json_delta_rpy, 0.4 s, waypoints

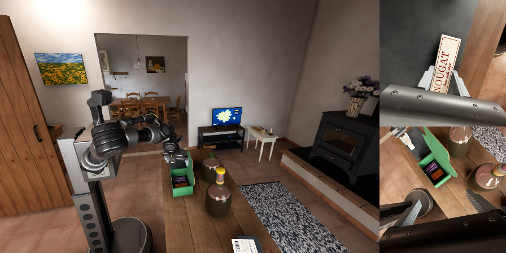R 503 -260 385, 22 41 -88, 88 -47 0, 110. L 547 363 27, 0 -21 -98, -100 3 -1, 41. Base. Camera 383 -1056 930, 22 90 -37, 97 -24 0

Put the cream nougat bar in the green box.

{"right": {"position": {"x": 0.0, "y": 0.1, "z": 0.0}}, "left": {"position": {"x": 0.1, "y": -26.9, "z": 58.4}, "grip": 0.36}}
